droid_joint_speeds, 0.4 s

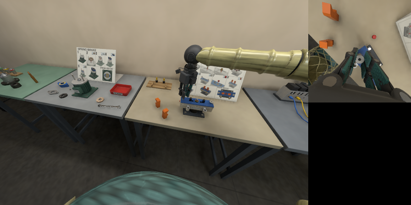R joints 113 34 78 107 -72 -86 -148, 680 -38 142, 1 0 -100, 63 -77 1, 21. Torso joints 536. Base. Camera 132 20 532, 72 18 -67, 24 -97 0

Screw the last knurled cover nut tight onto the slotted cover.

[-0.01, 0.00, -0.02, 0.00, -0.01, 0.02, -0.04, 1.00, 0.000, 0.000, 0.000, 0.000]
